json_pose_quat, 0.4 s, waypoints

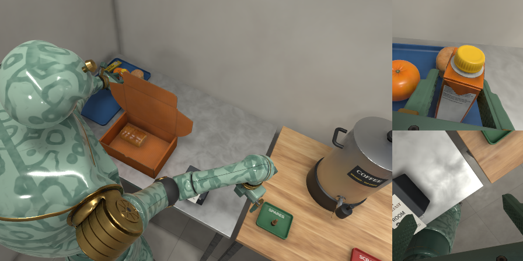R 458 -302 223, 0 0 -100, 0 -100 0, 110. L 488 542 75, 92 14 -37, 15 -99 0, 48. Base. Camera 17 -437 1144, 43 39 -81, 77 -63 11
{"right": {"position": [0.458, -0.302, 0.223], "rotation": [0.000, 1.000, 0.000, 0.000], "gripper": 0.110}, "left": {"position": [0.488, 0.542, 0.075], "rotation": [0.042, -0.827, -0.064, -0.558], "gripper": 0.048}, "base": [0.000, 0.000, 0.000]}

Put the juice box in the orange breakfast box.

{"left": {"position": [0.495, 0.543, 0.072], "rotation": [0.042, -0.827, -0.063, -0.558], "gripper": 0.044}}
